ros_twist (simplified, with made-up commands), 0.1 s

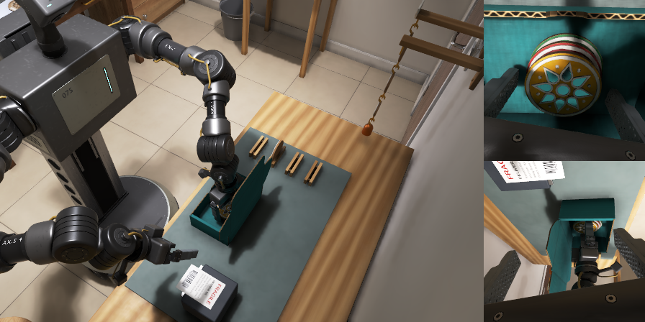R 607 -224 231, 21 58 -79, -96 0 -27, 110. L 609 34 40, 9 0 -100, 20 98 2, 102. Base. Camera 926 -484 1090, -29 53 -80, 86 51 3

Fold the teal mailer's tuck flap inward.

right_twist: {linear: {x: 0.004, y: 0.007, z: -0.001}, angular: {x: 0.07, y: 0.00, z: 0.00}}
right_gripper: {position: 0.110}
left_twist: {linear: {x: 0.001, y: 0.000, z: 0.055}, angular: {x: 0.00, y: 0.00, z: 0.00}}
left_gripper: {position: 0.102}
cmd_vel: {linear: {x: 0.000, y: 0.000}, angular: {z: 0.00}}
